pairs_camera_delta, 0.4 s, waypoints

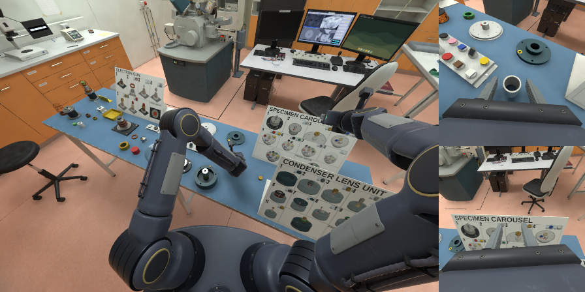R 441 -112 605, 22 -25 94, 96 21 -17, 40. L 53 43 856, -9 -21 97, 99 -8 7, 61. Base. Camera 727, 0 -64 -77

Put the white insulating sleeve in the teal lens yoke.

R: position x=+0 y=+0 z=+0 | L: position x=+0 y=+1 z=+0 rotation rx=+0.0 ry=+0.4 rz=-0.3 grip=-40 | base forward=+0 left=+0 turn_left=+0.0
